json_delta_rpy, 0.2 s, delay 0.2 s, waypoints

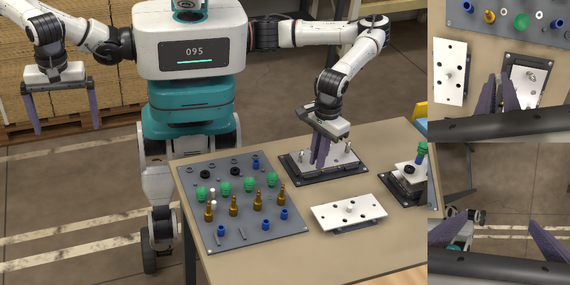R 370 -348 256, 0 0 -100, 0 -100 0, 128. L 418 306 88, 1 0 -100, -90 -44 -1, 12. Base. Camera 1365 -159 991, -76 14 -64, 17 99 1

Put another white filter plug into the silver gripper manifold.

{"right": {"position": {"x": 0.9, "y": 0.7, "z": -0.2}, "rotation": {"roll": -0.1, "pitch": 0.0, "yaw": 0.0}}, "left": {"position": {"x": -49.7, "y": 74.0, "z": -18.9}, "rotation": {"roll": 0.5, "pitch": 1.1, "yaw": -0.5}, "grip": 0.00}, "base": {"forward": 0.2, "left": 0.0, "turn_left": 0.0}}
